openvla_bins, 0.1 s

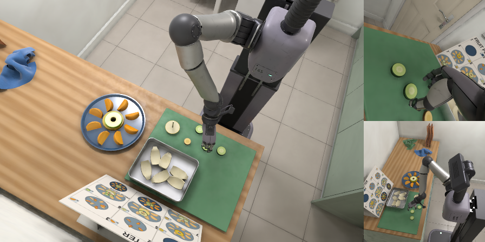R 107 91 1033, -10 44 89, -3 90 -44, 34, tips 12 7 104, 13 72 105, 5 37 63, -8 34 55. Base. Camera 1016, 10 -42 -90

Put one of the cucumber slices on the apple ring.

127 131 133 128 128 128 107 128 128 128 128 128 128 128 128 128 128 128 128 128 128 128
